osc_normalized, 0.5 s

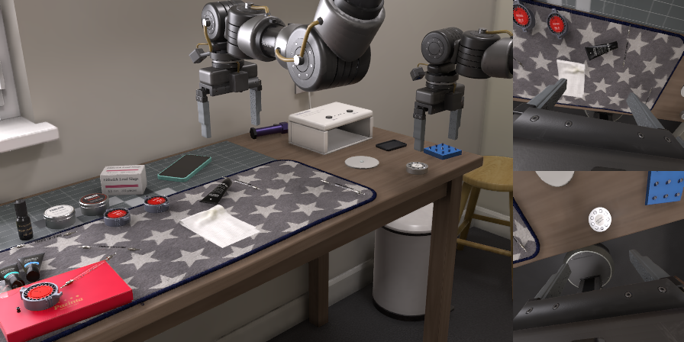R 412 -206 99, 1 0 -100, -1 -100 0, 107. L 595 218 182, 0 0 -100, 0 -100 0, 110. Camera -391 874 546, 75 -55 -37, -60 -80 -4

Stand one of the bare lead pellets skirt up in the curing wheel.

[0.382, -0.539, -0.046, -0.050, -0.307, -0.241, 0.56, 0.000, 0.000, 0.000, 0.000, 0.000, 0.000, -1.00]
